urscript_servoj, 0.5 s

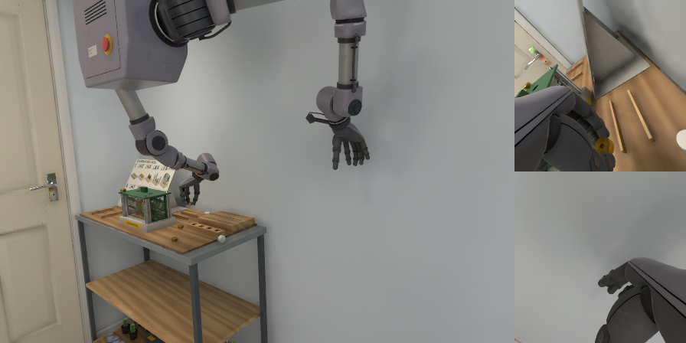R joints -65 130 103 -25 -22 154, 487 -387 319, 0 0 -100, 100 0 0, 96, tips 15 -12 123, 26 105 124, 5 106 125, -16 106 122, -40 102 103. L joints 17 -1 51 -39 -82 112, 444 379 102, -5 4 -100, 21 -98 -5, 19, tips 15 -29 124, 22 -63 126, 5 -64 125, -12 -43 56, -28 -40 51. Torso joints 738. Base. Camera -472 -864 453, 74 66 -14, 66 -75 -4
servoj([-1.1340, 2.2656, 1.7943, -0.4323, -0.3913, 2.6795]) # right
rq_move(0) # right
set_thumb([0.015, -0.012, 0.123]) # right
set_index([0.026, 0.105, 0.124]) # right
set_middle([0.005, 0.106, 0.125]) # right
set_ring([-0.016, 0.106, 0.122]) # right
set_little([-0.040, 0.102, 0.103]) # right
servoj([0.2983, -0.0089, 0.8875, -0.6809, -1.4367, 1.9576]) # left
rq_move(204) # left
set_thumb([0.015, -0.029, 0.124]) # left
set_index([0.022, -0.063, 0.126]) # left
set_middle([0.005, -0.064, 0.125]) # left
set_ring([-0.012, -0.043, 0.056]) # left
set_little([-0.028, -0.040, 0.051]) # left
set_torso([0.738])
set_base([0.000, 0.000, 0.0000])

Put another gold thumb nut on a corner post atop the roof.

servoj([-1.1341, 2.2655, 1.7948, -0.4310, -0.3914, 2.6782]) # right
servoj([0.2775, 0.1845, 1.1238, -0.4729, -1.6401, 1.8532]) # left
rq_move(243) # left
set_thumb([0.016, -0.041, 0.121]) # left
set_index([0.021, -0.056, 0.124]) # left
set_middle([0.005, -0.059, 0.123]) # left
set_little([-0.028, -0.041, 0.051]) # left
set_base([0.000, 0.000, -0.0001])
